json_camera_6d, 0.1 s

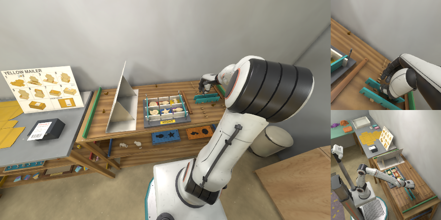R 288 -141 847, -2 56 83, -15 -82 55, 13, tips 21 49 176, 34 83 178, 9 84 178, -14 57 94, -30 55 85. Base. Camera 652, 0 -64 -77
{"arm": {"position": [0.288, -0.141, 0.847], "rotation": [-0.988, 0.118, -0.101, -0.154, -0.818, 0.555], "gripper": 0.013, "thumb": [0.021, 0.049, 0.176], "index": [0.034, 0.083, 0.178], "middle": [0.009, 0.084, 0.178], "ring": [-0.014, 0.057, 0.094], "little": [-0.030, 0.055, 0.085]}, "base": [0.000, 0.000, 0.000]}

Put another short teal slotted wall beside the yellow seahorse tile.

{"arm": {"position": [0.288, -0.137, 0.851], "rotation": [-0.987, 0.124, -0.106, -0.162, -0.816, 0.554], "gripper": 0.013, "thumb": [0.021, 0.049, 0.176], "index": [0.034, 0.084, 0.178], "middle": [0.009, 0.084, 0.178], "ring": [-0.014, 0.058, 0.093], "little": [-0.030, 0.055, 0.085]}, "base": [0.000, 0.000, 0.000]}
